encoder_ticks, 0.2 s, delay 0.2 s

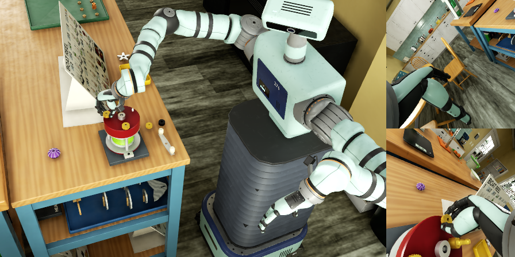R joints 106 42 -89 76 106 -112 143, 631 -152 155, 0 0 -100, 64 -77 0, 15, tips 14 26 104, 20 55 105, 4 53 104. L joints -28 84 66 123 121 -99 53, 356 449 248, 0 0 -100, -100 0 0, 81, tips 13 10 103, 18 -89 104, 3 -90 105. Torso joints 214. Base. Camera 854 865 1188, -33 -60 -73, -91 40 8
3254,2521,1038,2914,3257,768,3680,15,14,26,104,20,55,105,4,53,104,1730,3000,2799,3447,3427,926,2647,81,13,10,103,18,-89,104,3,-90,105,214,0,0,2048

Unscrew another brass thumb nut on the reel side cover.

3099,2682,1231,3068,3055,1141,2933,2,13,30,103,19,51,104,5,52,105,1730,2999,2798,3445,3427,926,2644,81,13,10,103,18,-89,104,3,-90,105,214,0,0,2048
